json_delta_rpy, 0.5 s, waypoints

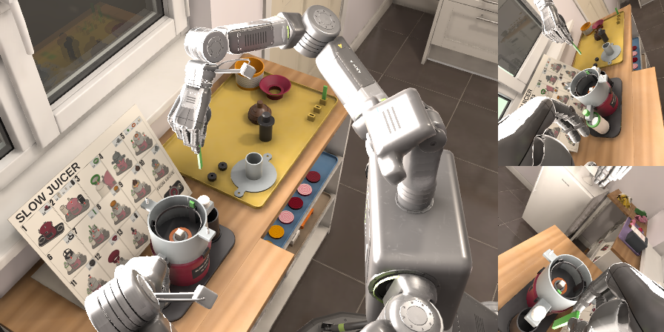R 479 -151 1107, 1 0 -100, 22 98 0, 0, tips 16 36 124, 17 57 126, 6 45 63, -10 43 56, -22 42 50. L 461 261 1153, 0 0 -100, -20 98 0, 32, tips 15 -23 124, 24 -70 125, 6 -70 125, -10 -40 66, -22 -39 59. Base. Camera 261 667 1957, 8 -67 -74, -99 -13 0

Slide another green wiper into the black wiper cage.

{"right": {"position": {"x": 61.5, "y": 98.9, "z": -18.6}, "rotation": {"roll": 0.4, "pitch": 0.1, "yaw": 16.4}, "thumb": {"thumb_x": 2.3, "thumb_y": 15.0, "thumb_z": -5.0}, "index": {"index_x": 2.2, "index_y": -14.6, "index_z": -5.6}, "middle": {"middle_x": 0.0, "middle_y": 0.0, "middle_z": 0.3}, "ring": {"ring_x": -0.1, "ring_y": 0.2, "ring_z": -0.1}, "little": {"little_x": 0.5, "little_y": -0.4, "little_z": 0.4}}, "left": {"position": {"x": -0.2, "y": 0.4, "z": 0.0}, "thumb": {"thumb_x": -0.1, "thumb_y": -0.1, "thumb_z": 0.0}, "index": {"index_x": 0.0, "index_y": 0.1, "index_z": 0.0}, "ring": {"ring_x": -0.1, "ring_y": 0.0, "ring_z": 0.1}, "little": {"little_x": 0.7, "little_y": 0.0, "little_z": -0.7}}, "base": {"forward": 0.1, "left": 0.0, "turn_left": 0.0}}
